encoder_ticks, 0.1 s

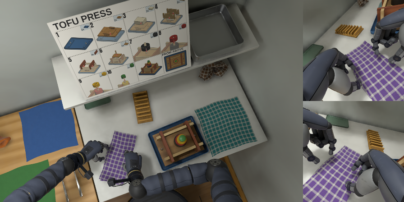R joints 36 21 -83 106 -6 -86 116, 449 7 52, 19 29 -94, 90 -44 5, 17, tips 15 24 124, 15 69 125, 6 43 74, -10 40 66, -21 39 60. L joints 90 24 -146 83 38 16 76, 511 83 53, -23 -25 -94, -64 76 -5, 17, tips 15 -25 124, 15 -69 126, 6 -44 74, -10 -40 66, -21 -39 60. Torso joints 794. Base. Camera 350 -80 1180, 27 -12 -96, -38 -92 1
2456,2281,1101,3253,1982,1064,3365,17,15,24,124,15,69,125,6,43,74,-10,40,66,-21,39,60,3076,2326,384,2992,2486,2226,2910,17,15,-25,124,15,-69,126,6,-44,74,-10,-40,66,-21,-39,60,794,0,0,2048

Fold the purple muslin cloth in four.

2453,2284,1101,3249,1979,1071,3366,17,15,24,124,15,70,125,6,43,74,-10,40,66,-21,39,59,3071,2320,384,2988,2489,2222,2915,17,15,-24,124,15,-69,125,6,-43,74,-10,-40,66,-21,-39,59,794,0,0,2048
